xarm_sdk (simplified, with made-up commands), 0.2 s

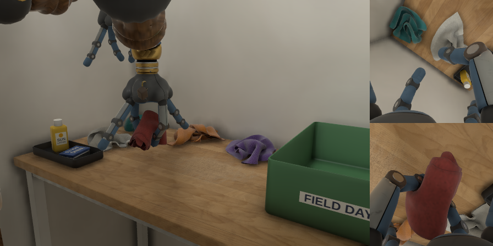R 464 24 88, 0 0 -100, 23 97 0, 26, tips 0 -19 179, 144 0 160, 0 26 179, -140 0 163. L 639 251 299, 21 0 -98, -25 -97 -6, 41, tips 0 30 179, 146 0 158, 0 -30 179, -144 0 160. Base. Camera -181 -481 339, 83 50 -25, 52 -86 0
right.set_servo_cartesian([463.7, 24.2, 88.1, -180.0, -0.1, 166.6])
right.set_gripper_position(113)
right.move_thumb(0.0, -19.3, 178.9)
right.move_index(143.6, 0.0, 159.7)
right.move_middle(-0.2, 26.3, 178.7)
right.move_ring(-140.0, 0.0, 162.8)
left.set_servo_cartesian([638.7, 251.0, 299.4, -176.6, -11.8, -15.5])
left.set_gripper_position(177)
left.move_thumb(0.0, 30.0, 178.7)
left.move_index(145.8, 0.1, 157.5)
left.move_middle(-0.1, -30.2, 178.9)
left.move_ring(-143.6, 0.0, 159.7)
base.move(0.0, 0.0, 0.0)

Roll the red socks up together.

right.set_servo_cartesian([463.6, 11.1, 104.4, -179.9, -0.2, 164.1])
right.set_gripper_position(108)
right.move_thumb(0.0, -18.3, 178.7)
right.move_index(143.8, 0.0, 160.1)
right.move_middle(-0.2, 25.0, 178.5)
right.move_ring(-144.4, 0.0, 158.8)
left.set_servo_cartesian([638.3, 250.7, 299.6, -176.5, -11.8, -15.5])
left.set_gripper_position(176)
left.move_thumb(0.0, 30.2, 178.8)
left.move_index(145.8, 0.1, 157.6)
left.move_middle(-0.1, -30.4, 178.9)
left.move_ring(-146.9, 0.0, 156.5)
base.move(0.0, 0.2, 0.0)
